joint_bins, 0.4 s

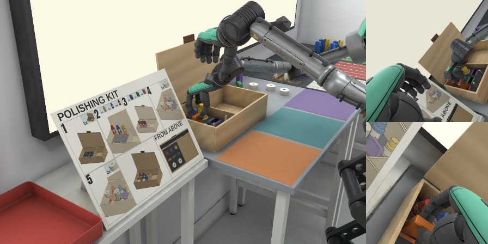R joints 66 20 -58 84 20 -92 71, 625 -89 892, 4 0 -100, 91 -42 4, 11, tips 15 33 124, 23 59 125, 6 59 125, -10 43 56, -22 42 51. L joints 99 64 -70 97 122 -59 -32, 538 168 1140, 17 -32 -93, -42 83 -36, 51, tips 15 -14 125, 21 -80 125, 4 -80 125, -12 -81 122, -28 -83 110. Torso joints 235. Base. Camera 442 1135 1439, 17 -89 -42, -98 -19 0

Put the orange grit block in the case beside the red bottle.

126 128 127 127 127 130 129 0 128 128 128 128 128 128 128 128 128 128 128 128 128 128 128 128 128 128 128 128 128 128 138 128 128 128 128 128 128 128 128 128 128 128 128 128 128 128 128 128 128 128
